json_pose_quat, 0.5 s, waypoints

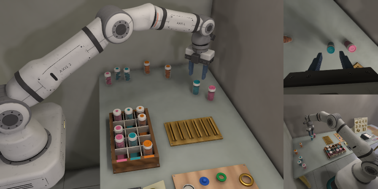R 754 213 100, 0 0 -100, 65 -76 0, 50. Base. Camera 347 -622 704, 14 78 -61, 97 -22 -5
{"arm": {"position": [0.754, 0.213, 0.100], "rotation": [0.001, 0.939, 0.344, -0.001], "gripper": 0.050}, "base": [0.000, 0.000, 0.000]}

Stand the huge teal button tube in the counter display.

{"arm": {"position": [0.757, 0.214, 0.064], "rotation": [0.001, 0.939, 0.344, 0.003]}}
